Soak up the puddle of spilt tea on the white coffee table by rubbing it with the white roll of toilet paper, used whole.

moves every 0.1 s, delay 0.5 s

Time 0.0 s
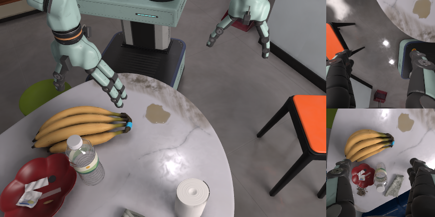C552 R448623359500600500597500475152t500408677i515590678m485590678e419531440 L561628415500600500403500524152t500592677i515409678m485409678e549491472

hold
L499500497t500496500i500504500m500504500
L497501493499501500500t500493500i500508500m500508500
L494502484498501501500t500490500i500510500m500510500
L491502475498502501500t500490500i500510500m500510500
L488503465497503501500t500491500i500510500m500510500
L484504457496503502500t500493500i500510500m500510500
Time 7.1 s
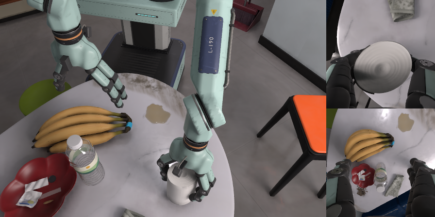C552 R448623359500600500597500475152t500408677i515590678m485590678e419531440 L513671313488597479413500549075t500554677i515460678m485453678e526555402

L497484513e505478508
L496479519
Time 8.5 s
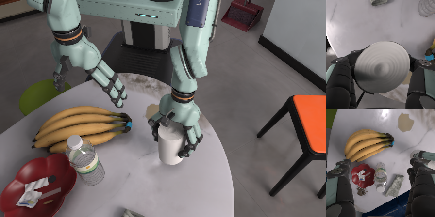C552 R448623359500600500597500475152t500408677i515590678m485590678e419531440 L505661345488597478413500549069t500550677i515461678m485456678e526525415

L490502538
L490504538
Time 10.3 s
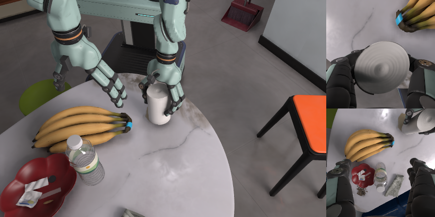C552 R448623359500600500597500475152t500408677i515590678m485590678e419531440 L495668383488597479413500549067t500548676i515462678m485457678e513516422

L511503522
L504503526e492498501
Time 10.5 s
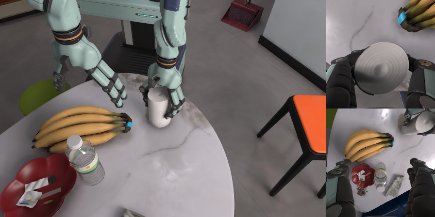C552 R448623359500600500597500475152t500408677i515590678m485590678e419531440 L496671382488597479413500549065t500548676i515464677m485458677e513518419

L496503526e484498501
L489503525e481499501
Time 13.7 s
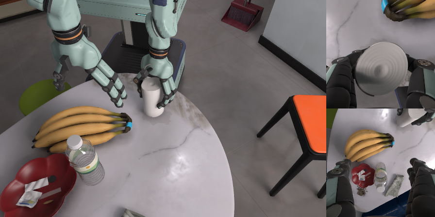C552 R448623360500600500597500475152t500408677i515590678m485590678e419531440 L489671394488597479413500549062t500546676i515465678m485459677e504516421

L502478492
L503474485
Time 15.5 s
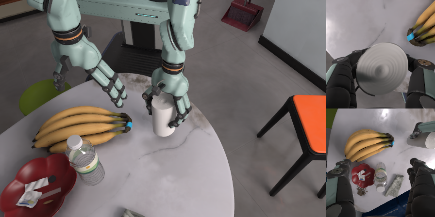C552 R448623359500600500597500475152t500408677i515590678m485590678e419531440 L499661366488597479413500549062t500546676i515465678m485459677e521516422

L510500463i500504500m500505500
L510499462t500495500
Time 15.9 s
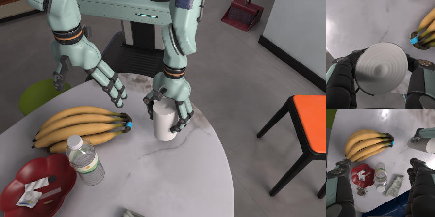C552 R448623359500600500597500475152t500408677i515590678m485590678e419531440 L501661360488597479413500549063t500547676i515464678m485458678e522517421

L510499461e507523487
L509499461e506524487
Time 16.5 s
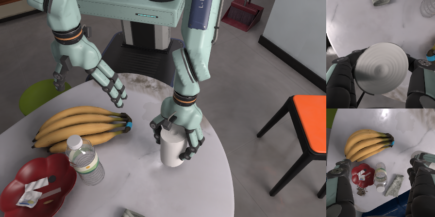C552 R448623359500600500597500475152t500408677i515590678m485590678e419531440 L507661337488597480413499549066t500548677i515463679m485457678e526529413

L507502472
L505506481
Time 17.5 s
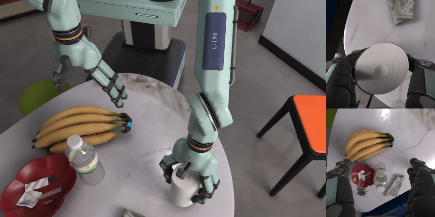C552 R448623359500600500597500475152t500408677i515590678m485590678e419530440 L514667309488597479413500549066t500549676i515463679m485457678e527556402

hold
L500501500t500497500i500502500m500502500
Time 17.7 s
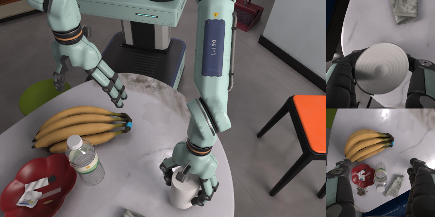C552 R448623359500600500597500475152t500408677i515590678m485590678e419530440 L514670309488597479413500549066t500549676i515463679m485457678e526558401

Lt500501500i500501500m500501500
Li500499500m500499500
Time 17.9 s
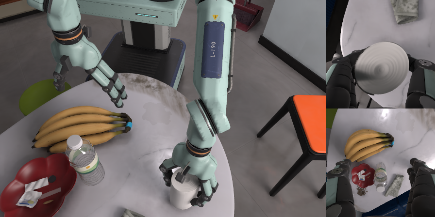C552 R448623359500600500597500475152t500408677i515590678m485590678e419530440 L514671309488597479413500549066t500549676i515463679m485457678e526559401

Li500499500
Lt500501500i500498500m500498500
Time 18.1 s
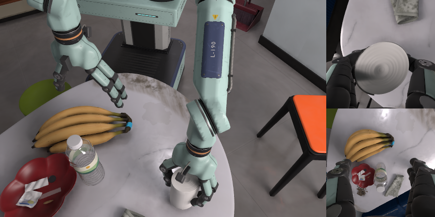C552 R448623359500600500597500475152t500408677i515590678m485590678e419530440 L514671309488597479413500549066t500549676i515463679m485457678e526559401

Li500498500
Lt500505500i500494500m500494500
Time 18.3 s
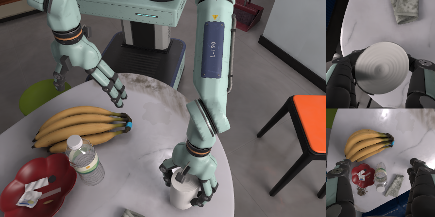C552 R448623359500600500597500475152t500408677i515590678m485590678e419530440 L514671309488597479413500549067t500550676i515463679m485457678e526559401

Lt500509500i500488499m500491500
L500495501t500511500i500483499m500489500
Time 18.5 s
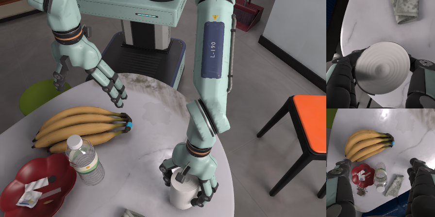C552 R448623359500600500597500475152t500408677i515590678m485590678e419530440 L514671309488597479413500549069t500551676i515462679m485456678e526559401

L501490502t500510500i500483499m500489500
L502484503t500510500i500486500m500489500
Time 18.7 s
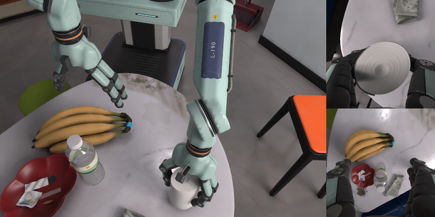C552 R448623359500600500597500475152t500408677i515590678m485590678e419531440 L514671309488597479413500549071t500551676i515461679m485455678e526559401

L502481505t500511500i500488500m500489500
L502477505i500490500m500491500
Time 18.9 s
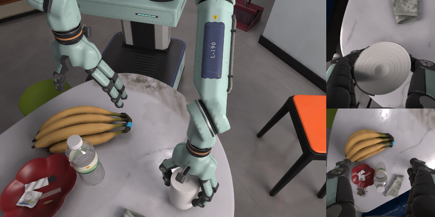C552 R448623359500600500597500475152t500408677i515590678m485590678e419531440 L514671309488597479413500549076t500554676i515458679m485453678e526559401

L503474506
L504467507t500501500i500497500
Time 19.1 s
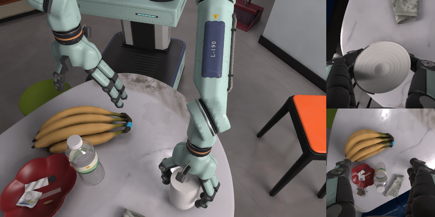C552 R448623359500600500597500475152t500408677i515590678m485590678e419531440 L515670309488597479413500549092t500561676i515448678m485446678e526559401

L505459508t500498500
L506454510t500497500
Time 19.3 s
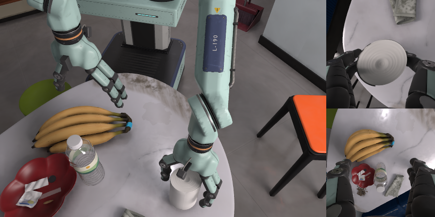C552 R448623359500600500597500475152t500408677i515590678m485590678e419531440 L515666310488597479413500549109t500569677i515438678m485437678e527554402

L506454510
L505460509
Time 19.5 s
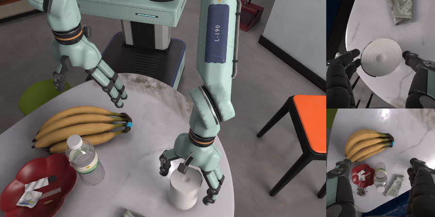C552 R448623359500600500597500475152t500408677i515590678m485590678e419531440 L516660312488597479413500549118t500573677i515432678m485433679e528549404

L503468507
L503478505
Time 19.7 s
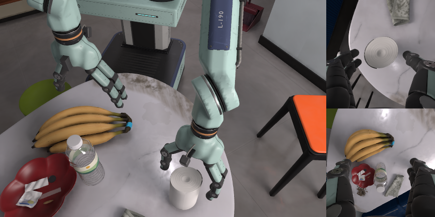C552 R448623359500600500597500475152t500408677i515590678m485590678e419531440 L516654313488597479413500549118t500573677i515432678m485432678e528546405

L501486503
L500494501e503498502
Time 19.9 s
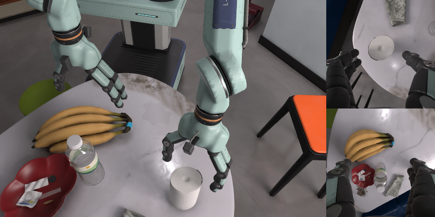C552 R448623359500600500597500475152t500408677i515590678m485590678e419531440 L518644315488597478413500549117t500571677i515432678m485432678e529539408

hold
L501500500
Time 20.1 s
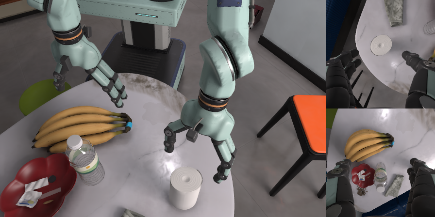C552 R448623359500600500597500475152t500408677i515590678m485590678e419531440 L519636317488597478413500549116t500570677i515432678m485432678e530532412

hold
hold
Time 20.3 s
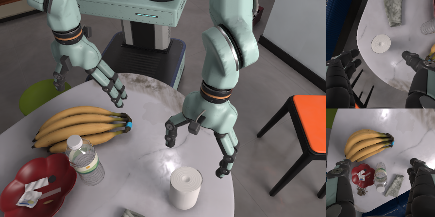C552 R448623359500600500597500475152t500408677i515590678m485590678e419531440 L519632318488597479413500549116t500570677i515432678m485432678e530529414

L500500500
hold
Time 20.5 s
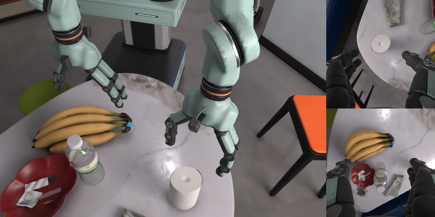C552 R448623359500600500597500475152t500408677i515590678m485590678e419530440 L519631318488597479413500549116t500570677i515432678m485432678e531528414

hold
hold
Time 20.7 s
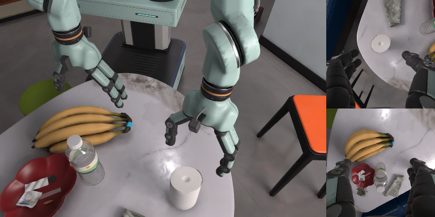C552 R448623359500600500597500475152t500408677i515590678m485590678e419530440 L519631318488597479413500549116t500570677i515432678m485432678e531529414

hold
hold
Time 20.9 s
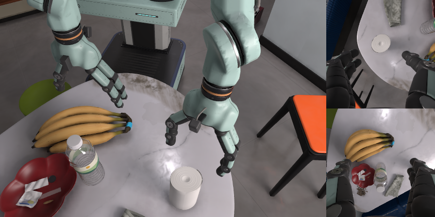C552 R448623359500600500597500475152t500408677i515590678m485590678e419530440 L519631318488597479413500549116t500570677i515432678m485432678e531529414

hold
hold
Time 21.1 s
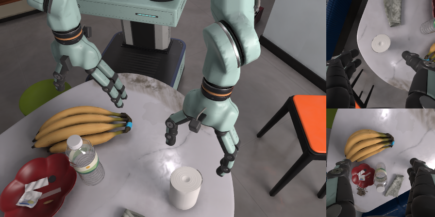C552 R448623359500600500597500475152t500408677i515590678m485590678e419530440 L519631318488597479413500549116t500570677i515432678m485432678e531529414

hold
hold
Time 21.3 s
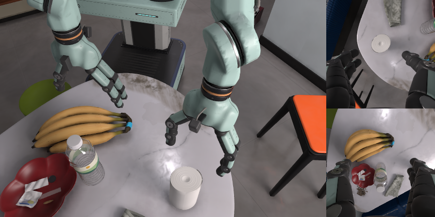C552 R448623359500600500597500475152t500408677i515590678m485590678e419530440 L519631318488597479413500549116t500570677i515432678m485432678e531529414

hold
hold
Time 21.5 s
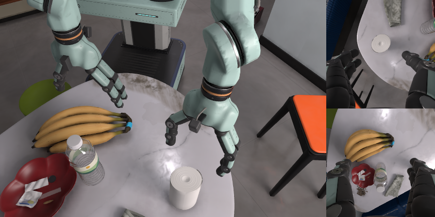C552 R448623359500600500597500475152t500408677i515590678m485590678e419530440 L519631318488597479413500549116t500570677i515432678m485432678e531529414

hold
hold
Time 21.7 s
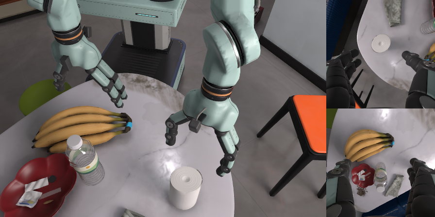C552 R448623359500600500597500475152t500408677i515590678m485590678e419530440 L519631318488597479413500549116t500570677i515432678m485432678e531529414

hold
hold
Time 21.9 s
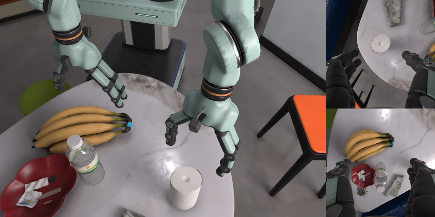C552 R448623359500600500597500475152t500408677i515590678m485590678e419530440 L519631318488597479413500549116t500570677i515432678m485432678e531529414

hold
hold
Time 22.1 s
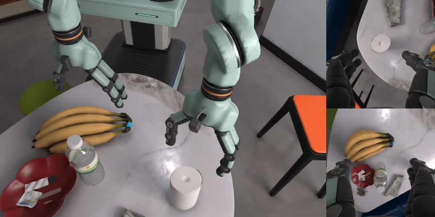C552 R448623359500600500597500475152t500408677i515590678m485590678e419530440 L519631318488597479413500549116t500570677i515432678m485432678e531529414

done
